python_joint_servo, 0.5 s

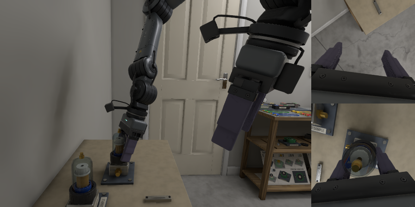R joints 58 30 -129 82 -12 -28 -71, 405 -177 69, 31 14 -94, 41 -91 0, 57. L joints -37 17 -35 134 36 -77 138, 202 116 253, 19 -17 -97, -67 -74 0, 94. Torso joints 665. Base. Camera 353 384 344, -9 -98 -19, -100 8 4
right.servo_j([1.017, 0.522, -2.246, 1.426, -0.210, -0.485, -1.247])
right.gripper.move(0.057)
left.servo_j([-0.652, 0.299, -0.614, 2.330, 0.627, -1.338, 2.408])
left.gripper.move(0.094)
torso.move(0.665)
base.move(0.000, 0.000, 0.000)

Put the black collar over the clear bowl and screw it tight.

right.servo_j([0.813, 0.483, -1.866, 1.368, -0.526, -0.808, -0.638])
right.gripper.move(0.049)
